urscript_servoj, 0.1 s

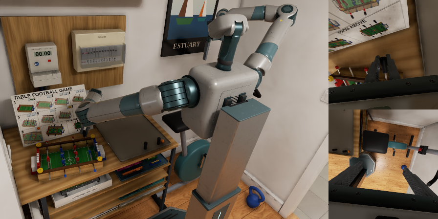R joints -15 130 22 117 127 -75 35, 462 -387 1376, 0 0 -100, 0 -100 0, 128. L joints 53 37 -69 71 49 -90 -157, 651 405 888, -4 32 -95, -18 -94 -30, 20. Torso joints 917. Base. Camera -569 806 1903, 65 -54 -53, -57 -81 14
servoj([-0.2540, 2.2768, 0.3803, 2.0432, 2.2105, -1.3161, 0.6168]) # right
rq_move(0) # right
servoj([0.9199, 0.6376, -1.2072, 1.2353, 0.8518, -1.5652, -2.7330]) # left
rq_move(214) # left
set_torso([0.917])
set_base([0.000, 0.000, 0.0000])

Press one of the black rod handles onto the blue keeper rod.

servoj([0.9097, 0.6549, -1.2057, 1.2680, 0.8541, -1.5722, -2.7198]) # left
rq_move(255) # left
